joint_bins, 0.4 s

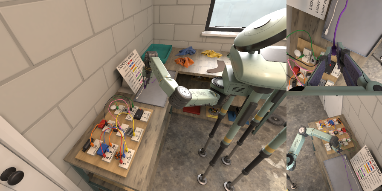R joints -52 110 73 100 77 94 17, 745 -17 186, 22 0 -98, -91 -36 -20, 12. Torso joints 587. Base. Camera 439 808 812, 28 -71 -64, -94 -33 -5

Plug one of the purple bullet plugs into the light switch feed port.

88 116 96 135 126 108 119 15 128 128 128 128
